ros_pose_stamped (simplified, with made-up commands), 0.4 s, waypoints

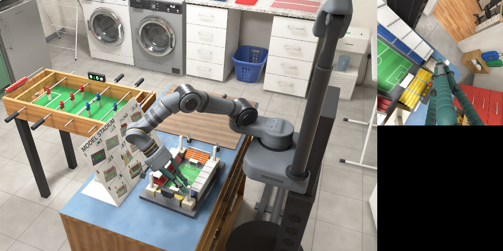R 333 349 111, -71 3 -70, -70 3 71, 15. Base. Camera -65 1269 1173, 31 -74 -60, -92 -39 1
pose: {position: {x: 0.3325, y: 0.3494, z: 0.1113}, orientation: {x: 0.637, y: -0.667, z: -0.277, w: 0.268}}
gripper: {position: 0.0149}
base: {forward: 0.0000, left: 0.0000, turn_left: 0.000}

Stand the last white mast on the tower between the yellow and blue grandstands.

pose: {position: {x: 0.3322, y: 0.3494, z: 0.1094}, orientation: {x: 0.636, y: -0.669, z: -0.274, w: 0.269}}
gripper: {position: 0.0291}
base: {forward: 0.0001, left: 0.0001, turn_left: 0.000}
